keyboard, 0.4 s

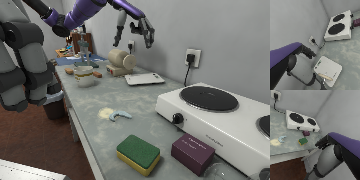R -232 76 218, 0 100 0, 98 0 -22, 168, tips 26 -18 216, 37 182 218, 7 183 219, -22 184 213, -49 181 180. L -16 85 855, 0 100 0, -97 0 22, 168, tips 26 17 216, 41 -177 220, 11 -180 219, -17 -70 116, -38 -68 105. Camera 306, 0 40 91, 100 0 0

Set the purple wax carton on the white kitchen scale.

L> d19 f9 s70 e4 x32 thumb 0 -7 -1 index 0 14 0 middle 0 15 0
